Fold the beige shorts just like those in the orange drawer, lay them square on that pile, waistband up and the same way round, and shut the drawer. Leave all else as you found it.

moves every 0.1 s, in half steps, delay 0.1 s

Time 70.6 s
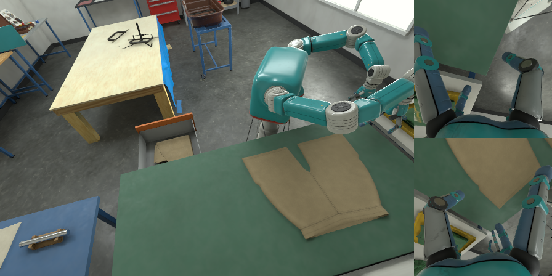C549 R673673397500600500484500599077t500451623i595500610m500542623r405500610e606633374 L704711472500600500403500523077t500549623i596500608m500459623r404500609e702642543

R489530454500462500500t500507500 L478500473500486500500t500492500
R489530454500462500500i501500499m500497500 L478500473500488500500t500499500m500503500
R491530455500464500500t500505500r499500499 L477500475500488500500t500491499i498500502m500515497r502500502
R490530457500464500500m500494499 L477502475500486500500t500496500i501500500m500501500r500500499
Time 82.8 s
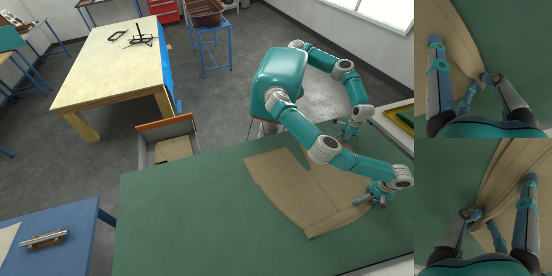C549 R666738341501600500477500597001t500494623i584500618m500509623r421500621e600667365 L676738431493600498477500597001t500499621i585500618m500485622r418500619e678670503

R496480500492500489500r499500499 L497460501494502508500r497500498
R496474500490500488500r501500500 L496456503494500508500
R496472500488500487500r502500501 L492456503492498507500
R494472499489500486500r503500501 L491456500490498506500
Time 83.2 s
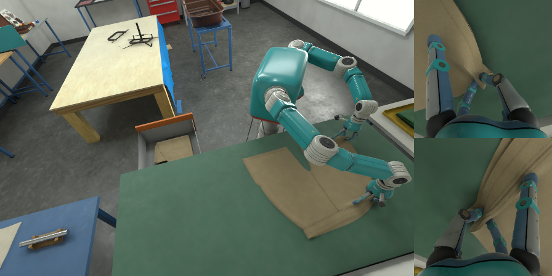C549 R665735341507600495478507597001t500494623i584500618m500508623r422500621e594665363 L676732431489599494478503597001t500499621i585500618m500485622r419500620e681666505

R491474500489500486500 L489458499490498506500
R489476499489500486500 L487460500490498506500
R489476499489500486500 L485460499488498505500
R491476500489500486500 L487462500489498504500
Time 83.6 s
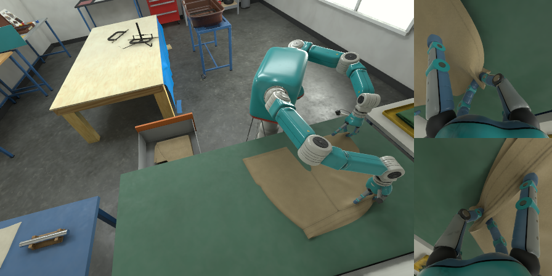C549 R664730340517598487479517596001t500494623i584500618m500508623r425500622e586661361 L673723431485598487476509597001t500499621i585500618m500485622r418500620e686662509

R491476500489500486500 L485462499490498506500
R489476499489500486500 L485460499490498506500
R489476499487500485500 L485460499488498505500
R491476500487500485500 L487460500488498505500
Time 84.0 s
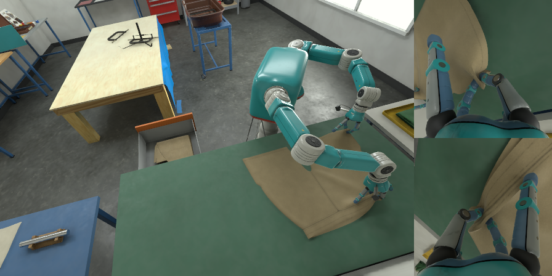C549 R663726340527594479481527595001t500494623i584500618m500508622r425500622e578657360 L670716430481596479474516595001t500499621i585500618m500485622r418500620e689659513

R493484501492500489500 L491472500494498504500
R496492500
hold
L497498501
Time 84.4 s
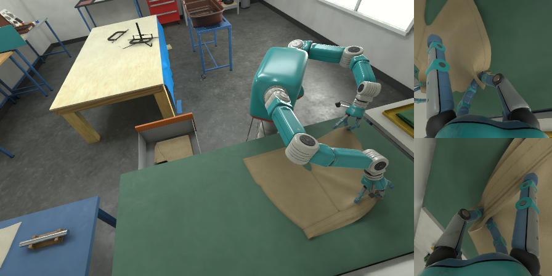C549 R661723340535590474484534593001t500494623i584500618m500508622r425500622e573655360 L668710430480594474472520594001t500499621i585500618m500485622r418500620e690657515

hold
hold
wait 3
R501496503 L501496503
R503496504 B500500498
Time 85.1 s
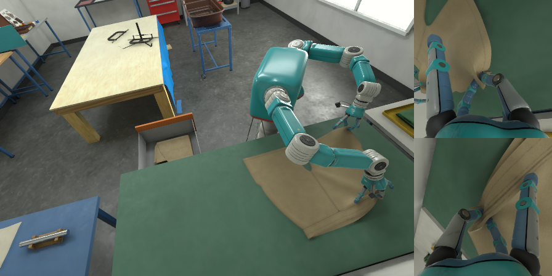C549 R661723340534590474484533593001t500494623i584500618m500508622r425500622e573655360 L668710430479594474472520594001t500499621i585500618m500485622r418500619e690657515

R505498503 L501498503498498499500 B500500496
R504498502 L500498504 B500500493
R503496504500498500500 L502496505 B500500490
R504494504 L504496506500498500500 B500500488
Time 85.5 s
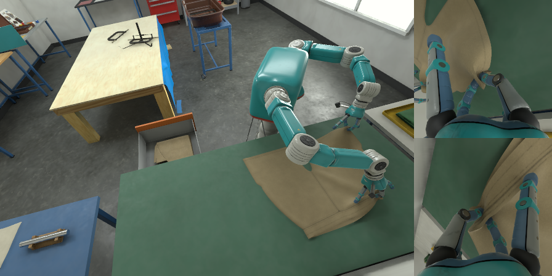C549 R661723340534590473484533593001t500494623i584500618m500508622r425500622e573656360 L668711429480594473473521594001t500499621i585500618m500485622r418500619e691657515

R513496506500498500500 L505496507 B500499487
R521498508500496500500 L508498511500496500500 B500499485
R524498509500494500500 L509498513500496500500 B500498484
R527498512500494500500 L511496514500496500500 B500497483
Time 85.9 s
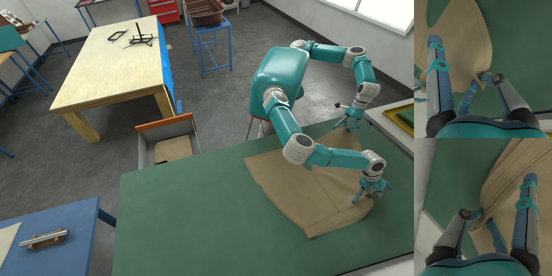C549 R658723339534590473485533593001t500494623i584500618m500508622r425500622e571656361 L667711428479594473474521594001t500499621i585500618m500485622r418500619e693657513

R531496514498494499500 L515496515500494500500 B500497483
R538496514499494497500 L515498517500492500500 B500496481
R540496514501494498500 L515498517500492500500 B500495480
R539498515500492500500 L516496519500494500500 B500494479
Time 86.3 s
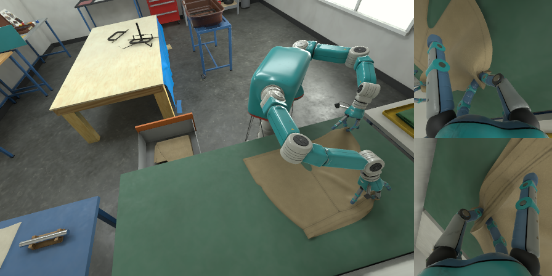C549 R657723338534590473487533593001t500494623i584500618m500508622r425500622e569658363 L667710428479594473475521594001t500499621i585500618m500485622r417500619e696657512

R542498518500492500500 L518496520500492500500 B500493478
R545496518500492500500 L518496521500492500500 B500492477
R547496518500492500500 L520496522500492500500 B500491477
R548496519498492499500e542502505 L523498522500492500500 B500490477
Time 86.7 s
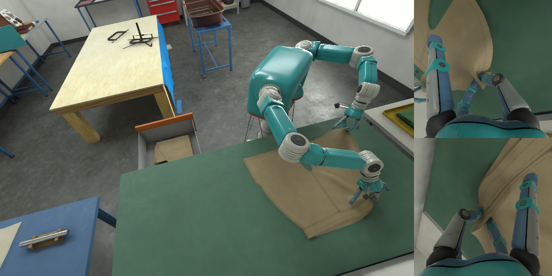C549 R656723338534590473487533594001t500494623i584500618m500508622r425500622e568660366 L666710428479594474476521595001t500499621i585500618m500485622r417500619e700656510

R551496519498490499500 L522498523500490500500 B500489476
R551496518498490499500 L520498524500490500500 B500488476
R551498519500490500500 L521496524502490500500 B500487476
R553496521500490500500 L523496524502490500500 B499486477
